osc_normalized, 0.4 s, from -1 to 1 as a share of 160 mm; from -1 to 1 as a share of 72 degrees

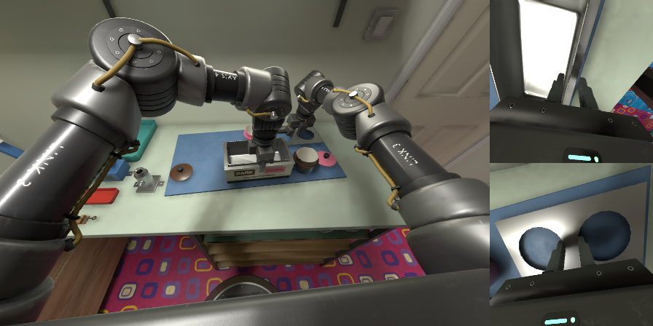R 751 -315 24, 21 1 -98, 3 -100 -1, 25. L 503 -98 99, 6 0 -100, -100 -3 -6, 28. Camera 128 -8 540, 66 -6 -75, -9 -100 0

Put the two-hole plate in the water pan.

[0.000, 0.001, 0.140, 0.000, 0.000, 0.000, 1.00, -0.003, 0.007, 0.098, 0.001, 0.014, 0.000, 0.49]
